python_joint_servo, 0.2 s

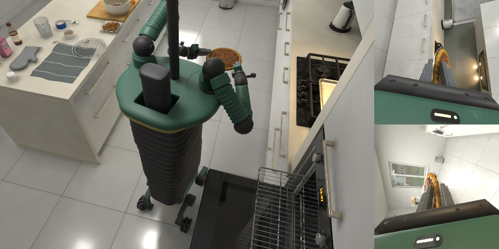R joints 118 128 53 133 28 -21 -101, 499 -202 1153, 89 36 -27, -9 -44 -89, 22. L joints 1 65 2 122 139 79 -119, 539 23 1151, 71 -65 -27, -6 -44 89, 21. Torso joints 936. Base. Camera -915 -546 2273, 57 28 -77, 45 -89 1
right.servo_j([2.066, 2.238, 0.924, 2.329, 0.490, -0.363, -1.758])
right.gripper.move(0.022)
left.servo_j([0.025, 1.136, 0.040, 2.138, 2.425, 1.372, -2.072])
left.gripper.move(0.021)
torso.move(0.936)
base.move(0.000, 0.000, 0.000)

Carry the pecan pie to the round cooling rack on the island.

right.servo_j([2.049, 2.256, 0.933, 2.322, 0.481, -0.379, -1.762])
right.gripper.move(0.019)
left.servo_j([0.028, 1.140, 0.036, 2.121, 2.418, 1.363, -2.062])
left.gripper.move(0.017)
base.move(0.011, 0.005, 0.045)
